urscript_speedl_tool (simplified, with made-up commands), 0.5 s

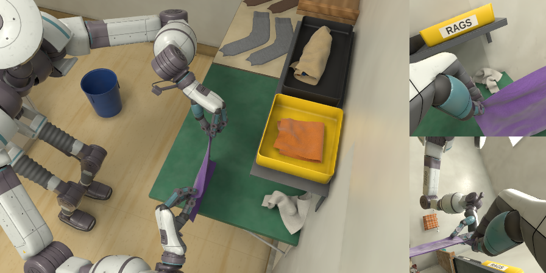R -55 919 421, 56 11 82, -54 -70 46, 0, tips 18 46 154, 26 60 154, 6 62 154. L 12 891 626, 13 94 -31, -92 23 33, 0, tips 19 -46 154, 27 -63 155, 6 -61 154. Base. Camera 1918, -1 83 56, 100 1 0

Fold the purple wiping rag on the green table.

right: speedl(in_tool([0.063, 0.002, -0.007, 0.00, 0.00, 0.00]), a=5)
right: rq_move(255)
right: set_thumb([0.000, 0.000, 0.000])
right: set_index([0.000, 0.000, 0.000])
right: set_middle([0.000, 0.000, 0.000])
left: speedl(in_tool([-0.007, 0.055, 0.028, -0.02, -0.01, 0.00]), a=5)
left: rq_move(255)
left: set_thumb([0.000, 0.000, 0.000])
left: set_index([0.000, 0.000, 0.000])
left: set_middle([0.000, 0.000, 0.000])
set_base([0.000, 0.000, 0.000])
